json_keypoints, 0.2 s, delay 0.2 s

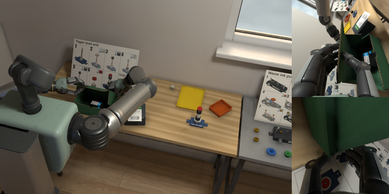R 692 -76 51, 8 62 -78, -9 78 61, 24, tips 0 -22 145, 23 20 146, 0 20 147, -23 20 146. L 520 29 227, 52 -83 -22, -40 -1 -92, 0, tips 0 10 144, 23 -9 147, 0 -6 147, -23 -2 146. Base. Camera -678 -627 1430, 70 18 -69, 27 -96 2
{"right": {"points": [682.3, -150.2, 145.1, 693.6, -92.9, 37.9, 689.6, -58.4, 65.0], "thumb": [0.0, -21.7, 145.0], "index": [23.0, 20.0, 146.3], "middle": [0.0, 20.0, 146.8], "ring": [-23.0, 19.9, 146.4]}, "left": {"points": [457.2, 128.5, 252.9, 515.6, 29.4, 217.4, 523.6, 29.5, 235.8], "thumb": [0.0, 9.6, 144.3], "index": [23.0, -9.3, 147.0], "middle": [0.0, -5.6, 146.5], "ring": [-23.0, -1.9, 146.2]}, "base": [0.0, 0.0, 0.000]}

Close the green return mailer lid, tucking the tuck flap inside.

{"right": {"points": [682.2, -150.2, 144.9, 693.5, -92.9, 37.8, 689.5, -58.5, 64.8], "thumb": [0.0, -21.9, 145.1], "index": [23.0, 20.1, 146.3], "middle": [0.0, 20.2, 146.8], "ring": [-23.0, 20.0, 146.3]}, "left": {"points": [446.2, 128.0, 221.4, 512.6, 29.3, 202.4, 515.4, 29.4, 222.2], "thumb": [0.0, -9.3, 134.2], "index": [23.0, 7.0, 139.9], "middle": [0.0, 4.6, 141.9], "ring": [-23.0, 3.8, 143.3]}, "base": [-0.1, 0.1, 0.000]}
